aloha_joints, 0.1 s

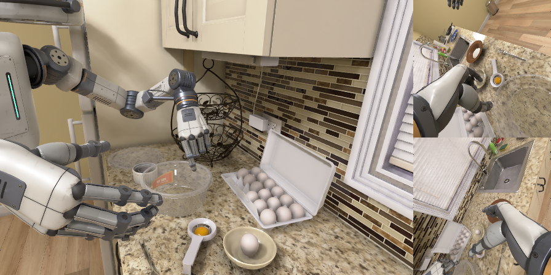R joints 29 19 0 117 -132 82 -97, 513 -95 320, 26 92 -28, 88 -35 -34, 96, tips 15 -12 123, 21 106 124, 4 106 125, -13 107 122, -28 104 102. L joints 30 51 -14 104 75 -82 -40, 457 241 184, 15 11 -98, -48 87 2, 38, tips 15 -10 124, 15 -83 125, 6 -44 74, -10 -40 66, -21 -39 60. Torso joints 720. Camera 710 -327 477, -33 88 -34, 93 36 3
[0.530, 0.894, -0.243, 1.821, 1.309, -1.438, -0.694, 0.40, 0.015, -0.010, 0.124, 0.015, -0.083, 0.125, 0.006, -0.044, 0.074, -0.010, -0.040, 0.066, -0.021, -0.039, 0.060, 0.504, 0.325, 0.009, 2.046, -2.301, 1.427, -1.685, 1.00, 0.015, -0.012, 0.123, 0.021, 0.106, 0.124, 0.004, 0.106, 0.125, -0.013, 0.107, 0.122, -0.028, 0.104, 0.102, 0.720]

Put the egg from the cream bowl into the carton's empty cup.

[0.746, 0.736, -0.423, 1.667, 1.151, -1.473, -0.648, 0.40, 0.015, -0.010, 0.125, 0.015, -0.084, 0.125, 0.006, -0.044, 0.074, -0.010, -0.040, 0.065, -0.021, -0.039, 0.060, 0.504, 0.325, 0.010, 2.045, -2.299, 1.426, -1.687, 1.00, 0.015, -0.012, 0.123, 0.021, 0.106, 0.124, 0.004, 0.106, 0.125, -0.013, 0.107, 0.122, -0.028, 0.104, 0.102, 0.720]
